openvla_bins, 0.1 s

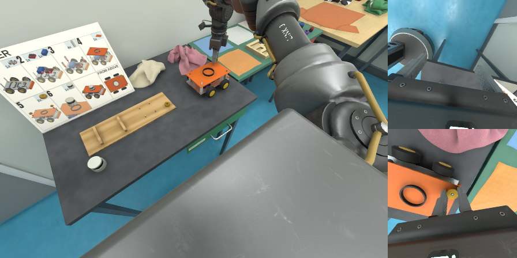R 108 -358 762, 0 53 85, 33 -80 50, 23. L -558 177 317, 0 54 84, -65 -64 41, 110. Base. Head -36 58. Camera 1324, 0 -54 -84

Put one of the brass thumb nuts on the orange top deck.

127 128 128 128 135 139 0 128 128 128 128 128 128 255 128 128 128 128 128
